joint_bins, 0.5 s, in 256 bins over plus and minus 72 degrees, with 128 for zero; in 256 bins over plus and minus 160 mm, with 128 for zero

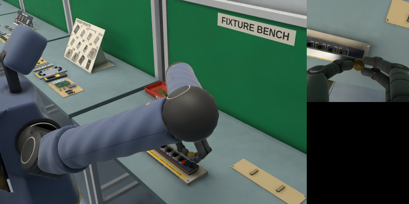R joints 141 51 -130 131 -72 23 -125, 572 -312 93, 1 0 -100, 30 -95 0, 19, tips 0 -22 158, 15 20 160, -15 19 159. Torso joints 466. Base. Camera -38 -1177 927, 41 77 -49, 87 -50 -5

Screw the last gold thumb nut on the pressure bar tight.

126 129 130 128 127 127 220 7 128 128 128 128 126 128 128 127 128 129 128 128 128
